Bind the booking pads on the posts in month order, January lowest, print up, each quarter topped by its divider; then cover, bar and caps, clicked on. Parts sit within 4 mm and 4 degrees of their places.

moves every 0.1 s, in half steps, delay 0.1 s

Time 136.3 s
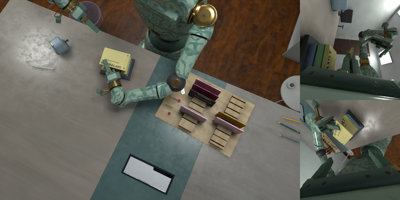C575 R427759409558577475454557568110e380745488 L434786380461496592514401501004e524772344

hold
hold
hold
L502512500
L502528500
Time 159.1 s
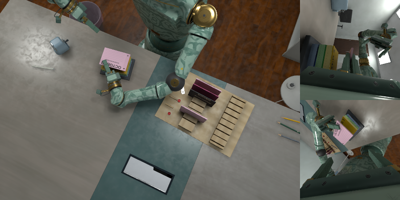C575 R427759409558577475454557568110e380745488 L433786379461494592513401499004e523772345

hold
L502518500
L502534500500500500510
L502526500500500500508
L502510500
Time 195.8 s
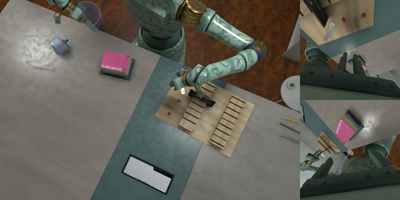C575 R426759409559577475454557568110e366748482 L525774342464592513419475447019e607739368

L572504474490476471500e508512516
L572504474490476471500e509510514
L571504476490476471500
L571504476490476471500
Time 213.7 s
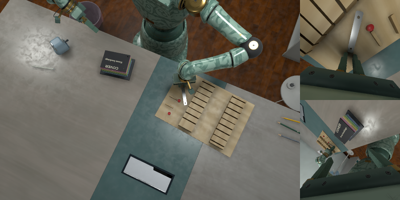C575 R426759409558577475455557569110e372747485 L535812354500600500401500490000e604741372

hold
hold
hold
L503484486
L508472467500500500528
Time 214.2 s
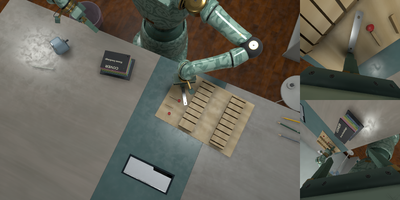C575 R426759409558577475454557569110e372747485 L536811353500600500401500490000e604741372

L509478443
L513494429
L509510443500498500500
L505520468
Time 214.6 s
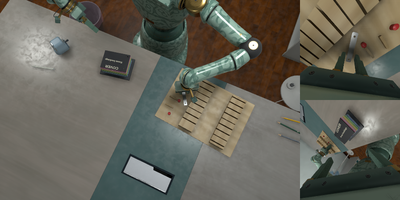C575 R426759409558577475454557569110e372747485 L538810339500600501401500489028e602741371

L503518486
L501512496
hold
hold
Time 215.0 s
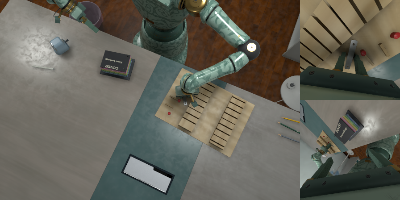C575 R426759409558577475454557569110e372747485 L538812338500600500401500489028e602742370

hold
L500502502500500500482
hold
hold
hold
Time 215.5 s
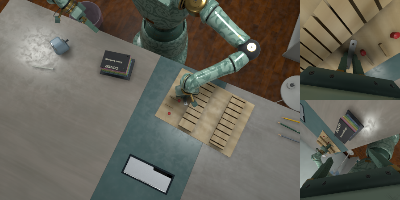C575 R426759409558577475455557569110e372747485 L538812338500600500401499489016e602742370

hold
L501502502500500500493
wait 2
L500472502
L497440503
L477420509502504500500
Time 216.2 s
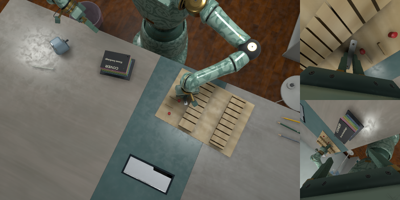C575 R426759409558577475454557569110e372747485 L538806338499600500401499489016e602741371

L453420518504508501500
R500500500 L428434526508510502500e456500461
L415452531510510502500e438500450
L405464535510512502500
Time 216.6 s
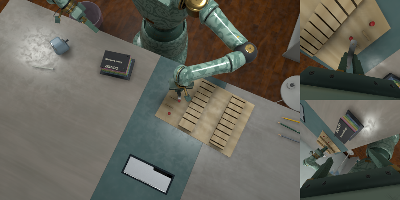C575 R426759409558577475454557569110e372747485 L524791343499600504400499496016e593740363

L403472537508512502500
L402474541507512504500
L405478546505512503500
L407478548503512503500
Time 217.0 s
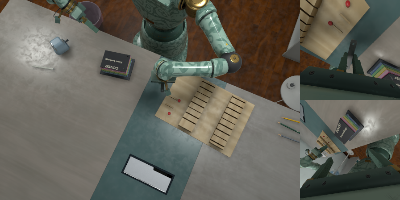C575 R426759409558577475454557569110e372747485 L503786352498600510400498505016e576742353

L407478548501514502500
L410480551498512501500
L411482555496512501500
L414484558494512501500
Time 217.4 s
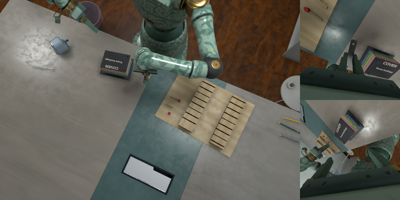C575 R426759409558577475454557569110e372747485 L483782363499600509401498514016e554741348

L418486559492510500500
L425492556492508500500
L435500550492508500500
L450510540494508501500
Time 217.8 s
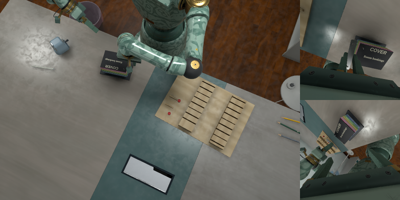C575 R426759409558577475454557569110e372747485 L467781375500600502402500521016e534740349

L465516529496506501500
L479516518498502501500
L492514508
L497508503
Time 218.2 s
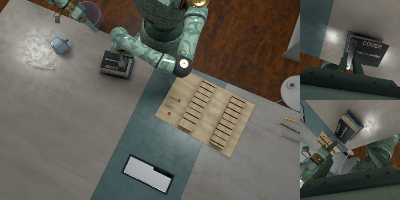C575 R426759409558577475454557569110e372747485 L462784379500600500403500523016e527741350

L500504502
hold
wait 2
L502500499
L502506499500502500500
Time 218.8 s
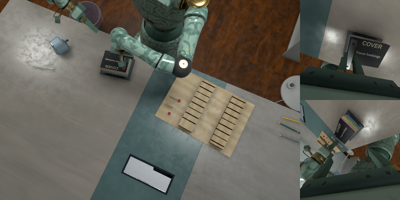C575 R426759409558577475455557569110e372747485 L461785379500600500403500523016e527742350

L500510498
L500510500
L500508500
L500508500
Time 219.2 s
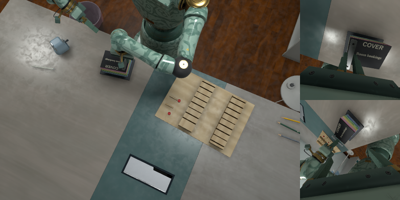C575 R426759409558577475455557569110e372747485 L462787379500600500403500524016e528743351

L500508500
L502508500
L501508502
L502510500500502500500
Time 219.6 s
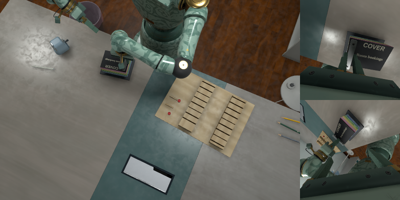C575 R426759409558577475455557569110e372747485 L461789379499600500403499524016e528744351

L502512500
L502510500
L502508500
L502508500
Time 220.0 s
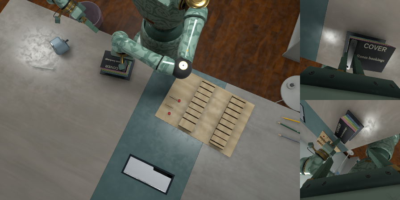C575 R426759409558577475455557569110e372747485 L461792379499600500403499525016e528746351

hold
hold
hold
L502500500498500500511
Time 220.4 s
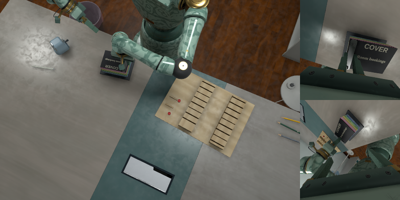C575 R426759409558577475455557569110e372747485 L461792379499600500403499525016e528746351

hold
L502500500500500500500
hold
hold
hold
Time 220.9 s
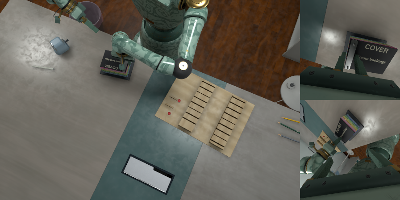C575 R426759409558577475454557569110e372747485 L462792379499600500403499525027e528746351

L502468499
L512440493500496500500
L541444473500482500500
L573466451500468500500
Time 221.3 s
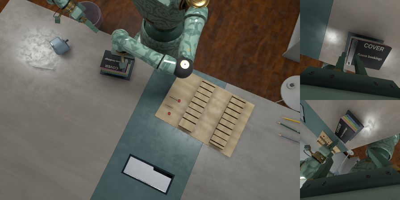C575 R426759409558577475455557569110e372747485 L465784376499600500402499519027e532741349

L590486439500462500500
L593498438500460500500
L592504439500460498500
L595508438500460498500
